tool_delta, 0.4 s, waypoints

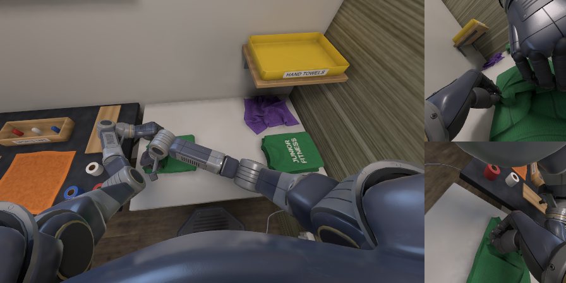R -244 654 239, 14 99 2, -99 13 7, 0, tips 13 40 124, 22 51 126, 3 53 126, -13 50 122, -29 52 110. L -241 653 384, 49 87 5, -84 48 -26, 0, tips 14 -43 124, 22 -54 127, 2 -55 126, -13 -50 122, -28 -52 110. Base. Head -6 60. Camera 1496, 0 87 50, 100 0 0

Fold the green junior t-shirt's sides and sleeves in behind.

R501505499492501500550t502474500i499528499m501526499r500527499l499525500 L499507495494499500550t501530499i498475498m503476499r500472500l500473500 B500500500
